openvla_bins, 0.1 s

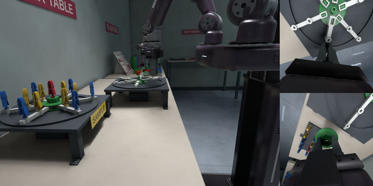R 59 -183 1115, 3 96 28, -79 19 -58, 34. L 75 -108 869, 3 96 26, 59 -23 78, 10. Base. Camera 291, -3 -96 -27

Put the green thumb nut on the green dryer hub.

128 128 128 128 128 128 0 129 132 128 128 128 128 0 128 128 128
